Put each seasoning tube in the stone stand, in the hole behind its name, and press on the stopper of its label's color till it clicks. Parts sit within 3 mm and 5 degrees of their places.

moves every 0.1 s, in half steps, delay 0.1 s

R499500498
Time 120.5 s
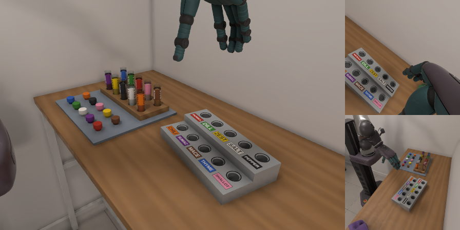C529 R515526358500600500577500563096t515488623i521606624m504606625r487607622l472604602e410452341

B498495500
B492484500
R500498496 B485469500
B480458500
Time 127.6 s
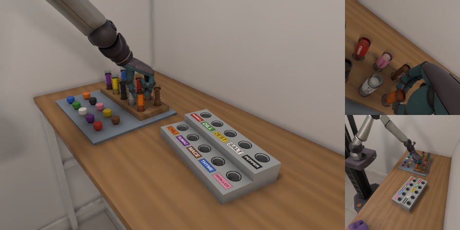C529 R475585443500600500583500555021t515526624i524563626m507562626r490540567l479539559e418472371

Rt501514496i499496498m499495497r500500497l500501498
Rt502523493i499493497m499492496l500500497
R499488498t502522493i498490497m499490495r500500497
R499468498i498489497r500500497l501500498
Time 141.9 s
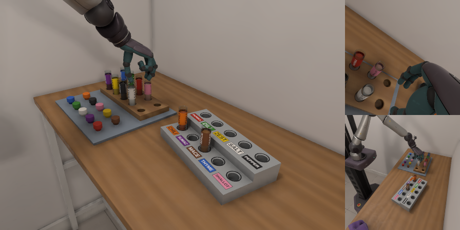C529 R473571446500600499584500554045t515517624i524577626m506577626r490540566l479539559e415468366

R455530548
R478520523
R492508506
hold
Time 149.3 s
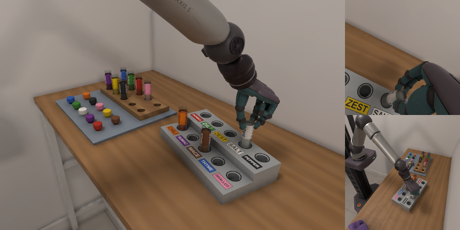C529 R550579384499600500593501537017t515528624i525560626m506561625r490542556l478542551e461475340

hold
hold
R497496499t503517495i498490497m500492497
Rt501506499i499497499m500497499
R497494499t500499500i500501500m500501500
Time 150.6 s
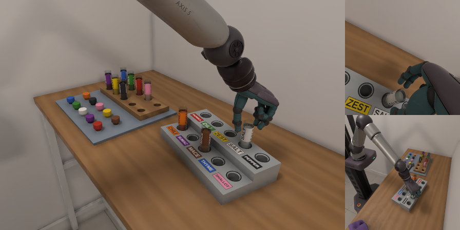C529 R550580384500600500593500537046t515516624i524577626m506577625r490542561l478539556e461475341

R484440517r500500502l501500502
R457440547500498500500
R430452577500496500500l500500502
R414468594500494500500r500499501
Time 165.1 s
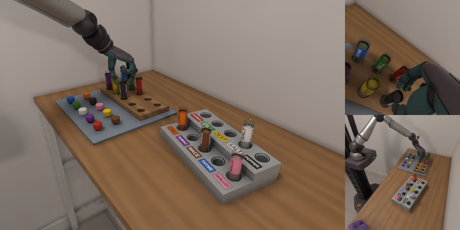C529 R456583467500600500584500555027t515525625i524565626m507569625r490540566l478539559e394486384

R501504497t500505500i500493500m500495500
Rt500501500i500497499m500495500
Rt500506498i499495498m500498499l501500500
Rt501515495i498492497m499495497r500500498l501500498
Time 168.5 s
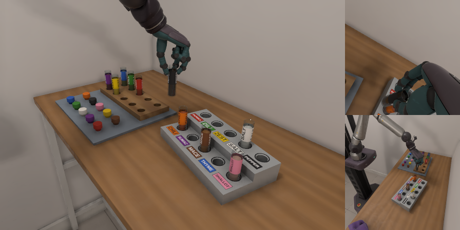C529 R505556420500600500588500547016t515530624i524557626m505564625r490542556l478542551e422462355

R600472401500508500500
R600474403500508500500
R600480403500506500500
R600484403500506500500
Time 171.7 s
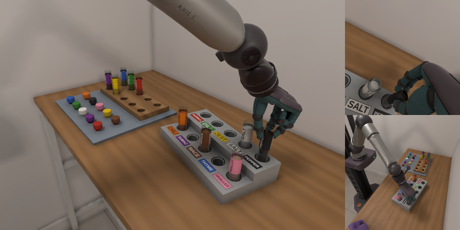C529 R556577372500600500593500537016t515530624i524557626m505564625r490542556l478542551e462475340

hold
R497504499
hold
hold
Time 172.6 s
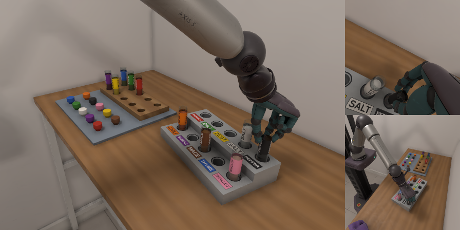C529 R556580372500600500593500537020t515527624i524559626m505565625r490542556l478542551e462476340

Rt500488500i500518499m500514500r500497503l501498505
Rt500492500i500513499m501508500r500499506l500499503
Rm501502500l501498505
Rr500499503l500499504
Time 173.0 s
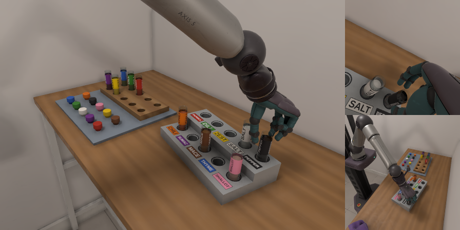C529 R556579372500600500593500537045t515517624i524576625m506578625r490540560l478540554e462476340

R497484499t500501500r500500502
R497456499i499500500r500500502
R482440518r500500502l501500501
R455440553500498500500r500500502l501500501
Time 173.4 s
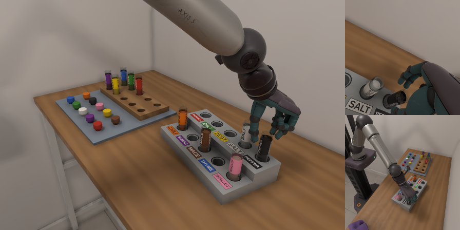C529 R556576372500600500593500537044t515517624i524577625m506576625r490540564l478539558e460474340

R429456584r500500502
R414468603500496500500
R409480606500496500500
R407486607500494500500
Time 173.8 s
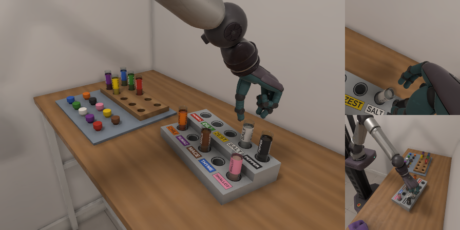C529 R545568386500600500592500538044t515518624i523577625m506576625r490540566l479539559e448469349

R408490609500494500500e430496561
R408492609500492500500e432500560
R408494609500492500500e431504558
R407496607500492500500
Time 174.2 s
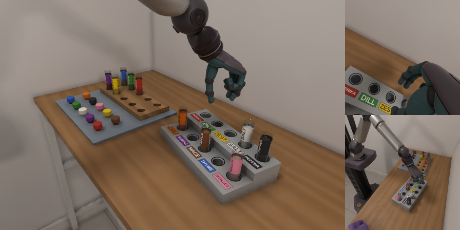C529 R530567405500600500591500542044t515518624i523577625m506576625r490540566l479539559e437469359

R409498606500492500500
R409498606500492500500
R409496606501492502500
R407498607501492502500
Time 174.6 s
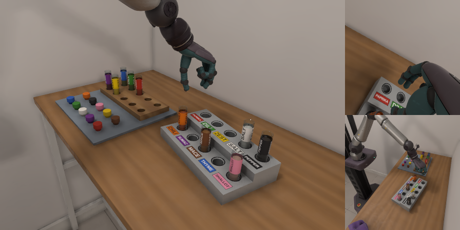C529 R517567421500600500589500546044t515518624i523577625m506576625r490540566l479539559e428470365

R408498609500492500500
R410500608500492500500
R410502608500492500500
R409504606500494500500
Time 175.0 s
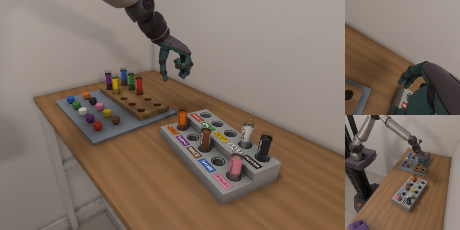C529 R499567442500600500587500550044t515518624i523577625m506576625r490540566l479539559e416475375

R409508606500494500500
R409510606500494500500
R409514606502494499500
R409520603502494499500
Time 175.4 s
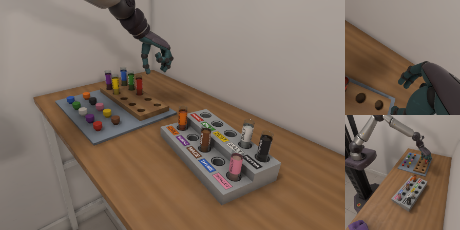C529 R484568460500600499585500553044t515518624i523577625m506576625r490540566l479539559e408482382

R419530592
R436540572
R460538545
R480524522
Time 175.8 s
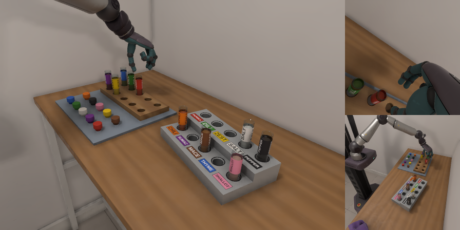C529 R471574476500600500583500555044t515518624i523577625m506576625r490540566l479539559e403491389

hold
hold
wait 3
R502498495
hold
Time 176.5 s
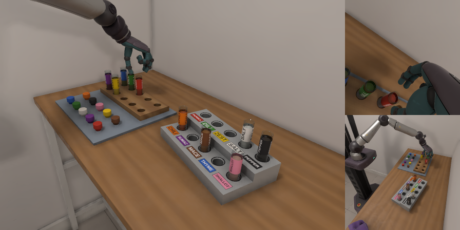C529 R470576478500600500583500555044t515518624i523577625m506576625r490540566l479539559e403492390

hold
hold
hold
R501518497t500505500i500496500m500495500
R501536497
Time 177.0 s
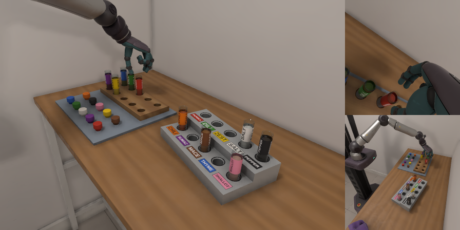C529 R470576477500600500583500555044t515518624i523576625m506576625r490540566l479539559e403493390

R501550497t500505500i500496500m500495500
R501544497t500504500i500496500m500495500
R501528497t500504500i500496500m500495500
R500514496t500504500i500496500m500495500
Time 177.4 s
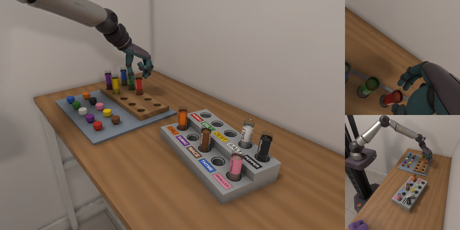C529 R470584478500600500583500555032t515524624i523571625m506569625r490540566l479539559e404496392

Rt500505500i500496500m500495500
Rt500505500i500496500m500495500
R499498498t500505500i500496500m500495500
Rt500500499i500496500m500499500
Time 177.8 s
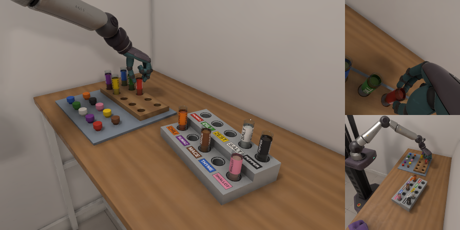C529 R470585477500600500584500555022t515528625i523566625m506564626r490540566l479539559e403496392

Rt500502499i500501500m500499499
Rt501511497i500497499m500495498r500500499
Rt502520495i499494498m499491497r500500497l500500497
Rt502524492i499489497m499488495
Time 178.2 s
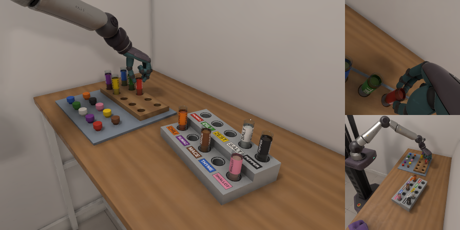C529 R470585477500600500584500555020t515530624i524565625m506563625r490540566l479539559e403496392

R499488498r500500497l501500497
R499470498i498488497r500500497l501501498e495494496
R511452487l501501498e501480488
R534444466500502500500t501520493i498488496r500500497l500500498
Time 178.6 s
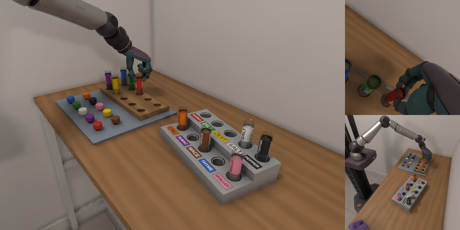C529 R470583478500600500583500555017t515532624i524566625m506562625r490540562l479540555e403495391

R562446441500504500500r500500497l500500498
R582454424500506500500
R591462414500508500500m500490496r500501498l500501498
R595470410500510500500
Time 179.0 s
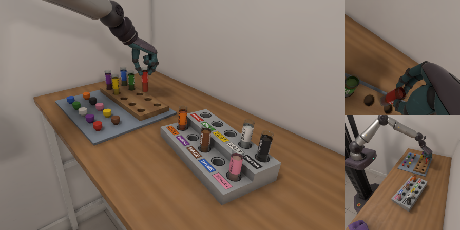C529 R478575470500600500584500554017t515531624i524565625m506562625r490540559l479540553e406489388

R596474407500512500500
R596478407500514500500r500501499l500501499
R596478407500514500500
R597480409500514500500
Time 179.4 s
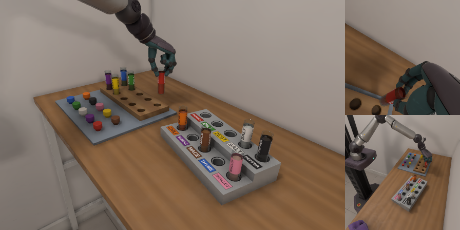C529 R496570453500600500588500547017t515531624i524565625m506561625r490541557l478541552e416481381

R599482408500512500500r499501499
R599486408500512500500
R599490408500510500500
R597496409500510500500
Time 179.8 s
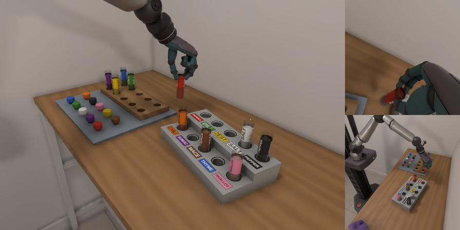C529 R513568438500600500591500540017t515531624i524565625m506561625r490542556l478542551e426478376

R587508416
R569524433
R544526455
R521518476
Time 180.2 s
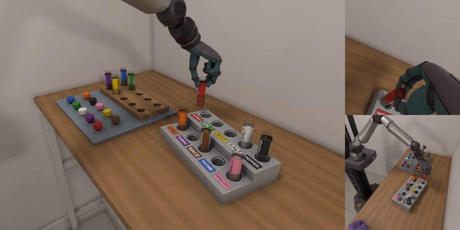C529 R527570425500600500593500537017t515531624i524565625m506561625r490542556l478542551e435478372

hold
R501500497
hold
hold
R500506496
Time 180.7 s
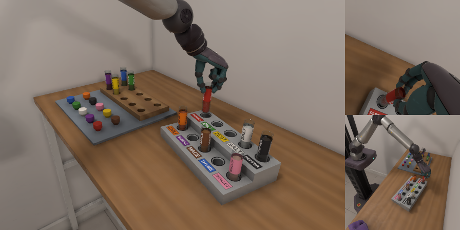C529 R529571424500600500593500537017t515531624i524565625m506561625r490542556l478542551e436478372

R502514495
R501524493
R500526496
R499528494
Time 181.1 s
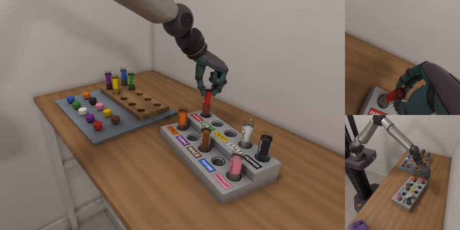C529 R529575423500600500593500537017t515531624i524565625m506561625r490542556l478542551e437480372

R497530495i498487496r500501499
R497526495
R498520496
hold
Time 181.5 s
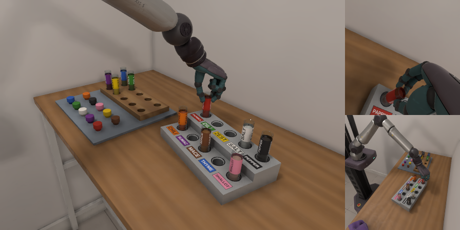C529 R529579423500600500593500537017t515531624i524565625m506561625r490543556l478542551e438481374

hold
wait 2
R498496496t500510497i498493498m500495498
R498494496t500501500i500499500m500499500
Rt500498500i500502500m500502500
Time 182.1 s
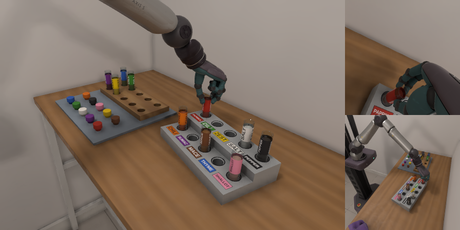C529 R529580423500600500593500537017t515531624i524565625m506562625r490543556l478542551e438481374

Rt500497500i500505500m500504500
Rt500490500i500511500m500513500r500499502l500499501
Rt500488500i500512500m500514500r500497503l500500503
Rt500491500i500506500m501510500r500498506l500499503
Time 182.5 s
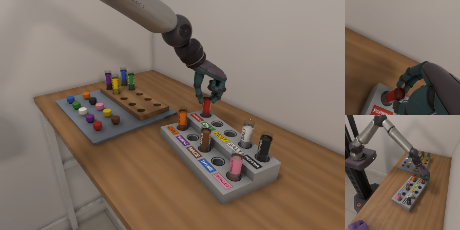C529 R529580423500600500593500537033t515524624i524573625m506570625r490542557l478541552e438481373

R501498497m501503500r500499504l501498506
Rr500500503
R501484497r500500502l500500503
R499458498r500500502l500500502
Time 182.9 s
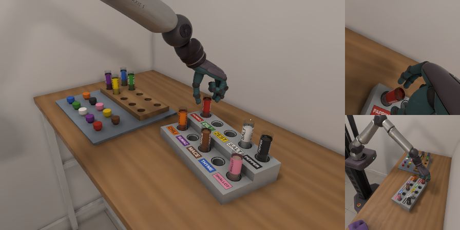C529 R529579423500600500593500537044t515517624i524577625m506576625r490540562l479539557e438481373

R480440513r500500502
R446438535500498500500r500500502e443480507
R412454557500496500500r500500502
R392470570500494500500r500500502
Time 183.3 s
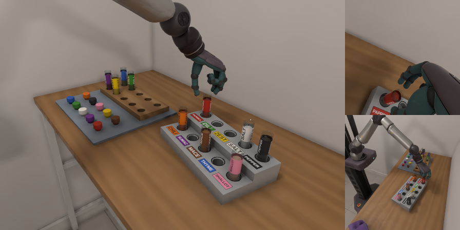C529 R524571426500600500593500538045t515517624i524577625m507576625r490540565l478539559e430477373

R385484573500492500500
R383490574500490500500
R383494574500490500500
R383496574500490500500
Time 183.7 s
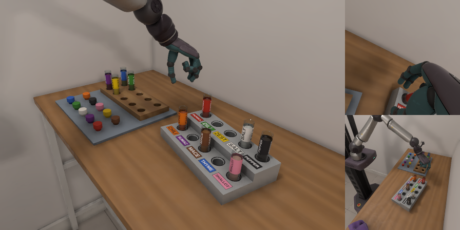C529 R505568439500600500591500542045t515517624i524577625m507576625r490540566l478539559e417477377

R381498575500490500500
R383500574500490500500
R383502574500488500500
R384502576500488500500
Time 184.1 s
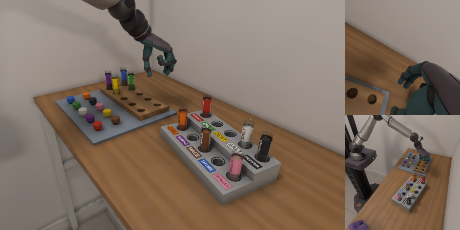C529 R485568452500600500588500547045t515517624i524577625m507576625r490540566l478539559e405479379

R384504576501490502500
R381506575501490502500
R383512574500492500500
R385518573500492500500
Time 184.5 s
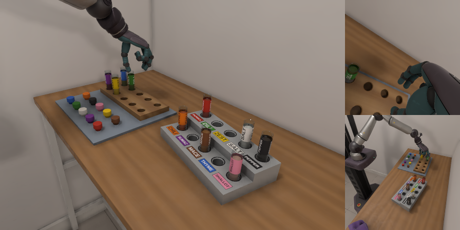C529 R465569466500600500585500553045t515517624i524577625m507576625r490540566l478539559e395483382

R396528565
R419536551
R447532532
R473520514
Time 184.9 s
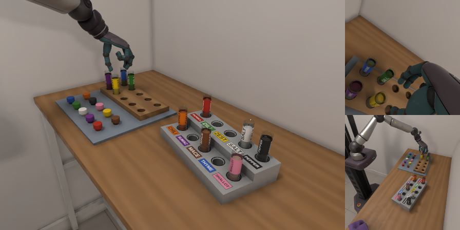C529 R449574477500600499584500555045t515517624i524577625m507576625r490540566l478539559e388490386

hold
hold
hold
R501518497t500505500i500495500m500495500
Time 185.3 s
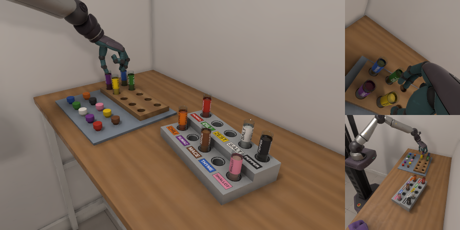C529 R447576478500600500584500555045t515517624i524577625m507576625r490540566l478539559e388491387

R501538497
R501550497t500505500i500495500m500495500
R501544497t500504500i500495500m500495500
R501528497t500504500i500495500m500495500
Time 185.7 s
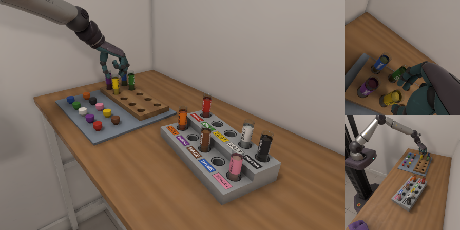C529 R447583478500600500584500555033t515522624i524571625m507570625r490540566l478539559e388494389

R500514496t500504500i500495500m500495500
Rt500504500i500495500m500495500
Rt500504500i500495500m500495500
Rt500504500i500495500m500495500
